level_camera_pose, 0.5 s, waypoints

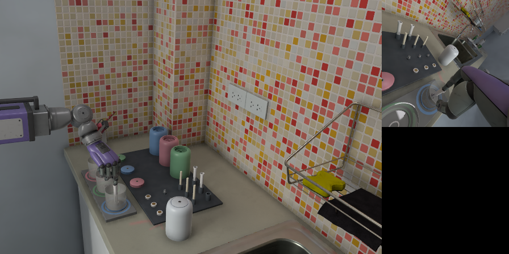R -235 636 997, 1 100 0, 81 -1 -59, 11, tips 15 27 122, 15 69 123, 7 36 86, -8 31 78, -18 32 70. Base. Camera 746, 2 40 92, 100 -5 0
R441659499501600500581499441011t500500500i500500500m500500500r500500500l500500500 B500500500

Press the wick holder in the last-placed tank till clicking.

R441662499500600500581500441010t500501500i500498500l500500501
